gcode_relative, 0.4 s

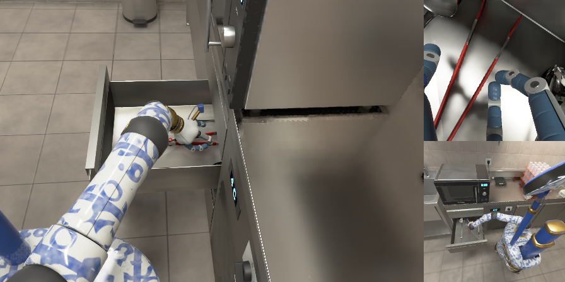R 388 592 34, 67 10 -73, 6 -99 -9, 51, tips 0 -80 147, 9 5 146, -9 5 147. Camera 249 -152 965, 13 62 -77, 99 -12 8

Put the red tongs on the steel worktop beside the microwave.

G91 G1 X0.2 Y0.1 Z-14.0 A0.0 B0.0 C0.0 S51.0
